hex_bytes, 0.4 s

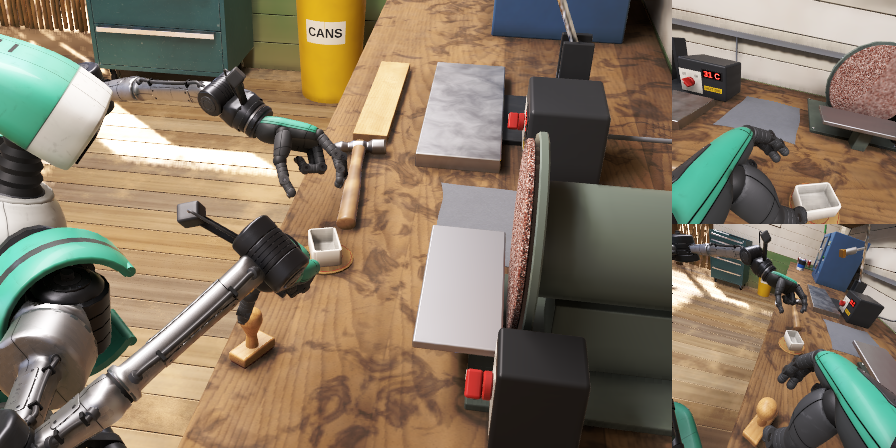R -98 643 891, -30 92 24, 37 -12 92, 54, tips 15 12 125, 24 81 126, 6 82 125, -10 40 66, -21 39 60. L -31 648 1207, 28 65 -70, -96 12 -27, 64, tips 15 -7 124, 24 -87 126, 6 -87 125, -10 -40 66, -21 -39 59. Camera 747, 0 51 86, 100 -1 0

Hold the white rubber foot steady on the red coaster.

7E480487180080080081080182E8007FF7DC8018007E67FD800800800800800800800800800800800800533800800800800800800800800800800800800800800800
